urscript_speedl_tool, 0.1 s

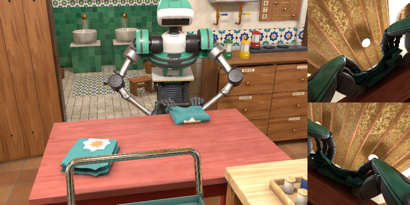R 94 630 1514, 41 -8 -91, 7 -99 12, 28, tips 15 26 124, 21 69 125, 4 69 125, -12 68 122, -27 70 109. L 214 631 1533, -10 -8 -99, 11 99 -9, 28, tips 15 -26 124, 21 -68 125, 4 -69 125, -12 -68 122, -28 -70 109. Base. Camera 644, -1 36 93, 100 1 0

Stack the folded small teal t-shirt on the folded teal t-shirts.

speedl(in_tool([-0.011, -0.003, 0.004, 0.11, 0.00, 0.07]), a=5) # right
rq_move(255) # right
set_thumb([0.010, 0.115, -0.052]) # right
set_index([0.000, -0.074, -0.020]) # right
set_middle([0.000, -0.043, -0.010]) # right
set_ring([0.000, -0.009, 0.000]) # right
set_little([0.000, 0.000, 0.000]) # right
speedl(in_tool([0.000, 0.007, 0.002, -0.13, 0.01, -0.03]), a=5) # left
rq_move(231) # left
set_thumb([0.000, 0.000, 0.000]) # left
set_index([0.000, 0.009, 0.000]) # left
set_middle([0.000, 0.013, 0.000]) # left
set_ring([0.000, 0.011, 0.000]) # left
set_little([0.000, 0.011, 0.000]) # left
set_base([0.000, 0.000, 0.00])
